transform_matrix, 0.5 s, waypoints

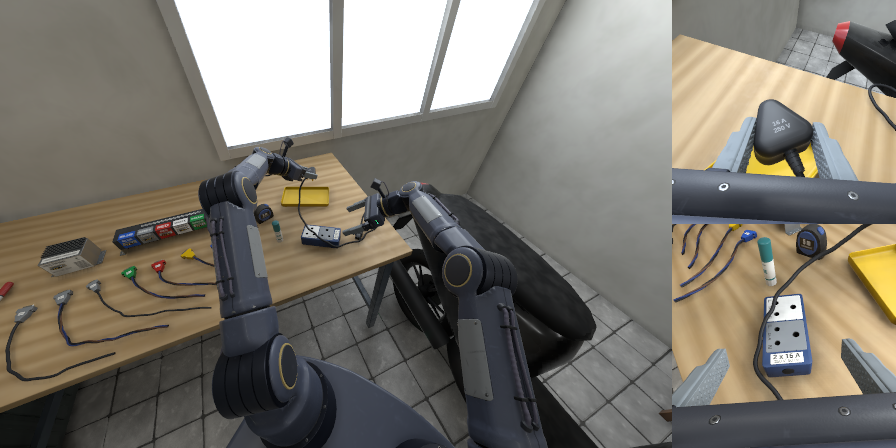R 555 261 120, -29 78 -55, 94 34 -1, 106. L 699 506 147, 77 -31 -56, -38 -93 -1, 50. Camera 45 40 672, 61 33 -72, 47 -88 0
right matrix: -0.177 0.942 -0.285 0.555 0.521 0.335 0.785 0.261 0.835 -0.010 -0.550 0.120; gripper: 0.106
left matrix: 0.518 -0.376 0.768 0.699 -0.217 -0.927 -0.307 0.506 0.827 -0.008 -0.562 0.147; gripper: 0.050

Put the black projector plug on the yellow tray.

right matrix: -0.177 0.942 -0.287 0.555 0.521 0.337 0.784 0.261 0.835 -0.011 -0.550 0.120
left matrix: 0.517 -0.382 0.766 0.716 -0.209 -0.924 -0.320 0.522 0.830 0.005 -0.558 0.068; gripper: 0.041
